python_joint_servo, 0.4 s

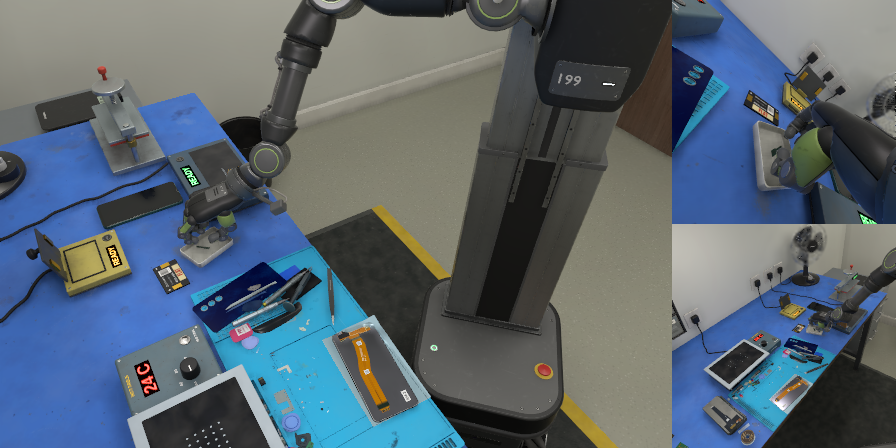R joints 19 95 99 83 -7 29 -35, 309 -613 780, 13 -21 -97, 53 -81 24, 9, tips 18 34 97, 21 67 98, 6 50 70, -12 46 64, -26 44 58. Torso joints 819. Camera 934 -178 1502, -70 -19 -69, -26 97 -1
arm.servo_j([0.331, 1.660, 1.735, 1.451, -0.130, 0.513, -0.619])
arm.gripper.move(0.009)
arm.move_thumb(0.018, 0.034, 0.097)
arm.move_index(0.021, 0.067, 0.098)
arm.move_middle(0.006, 0.050, 0.070)
arm.move_ring(-0.012, 0.046, 0.064)
arm.move_little(-0.026, 0.044, 0.058)
torso.move(0.819)

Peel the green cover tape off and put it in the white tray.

arm.servo_j([0.344, 1.725, 1.742, 1.518, -0.087, 0.513, -0.660])
arm.gripper.move(0.008)
arm.move_index(0.021, 0.067, 0.097)
arm.move_middle(0.006, 0.050, 0.071)
arm.move_ring(-0.012, 0.046, 0.063)
arm.move_little(-0.026, 0.044, 0.057)
